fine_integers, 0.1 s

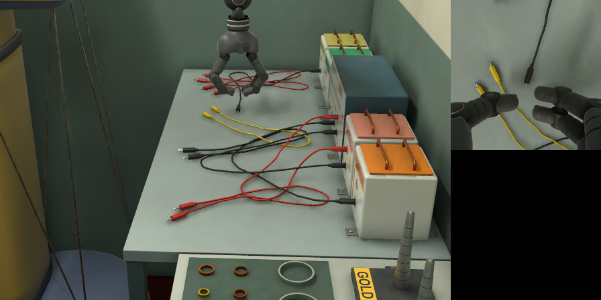R 563 -23 57, 1 -7 -100, 98 19 0, 19, tips 0 -22 158, 15 20 160, -15 20 160. Base. Camera 605 -1704 682, -4 90 -43, 100 5 0
56286,-2258,5699,19688,23756,-722,1936,0,-2156,15841,1517,2048,15985,-1517,2011,15980,0,0,0

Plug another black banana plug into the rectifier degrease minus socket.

56222,-1116,4809,19690,23763,-718,2141,0,-2356,15841,1517,2248,15985,-1517,2211,15980,-2,-3,-2
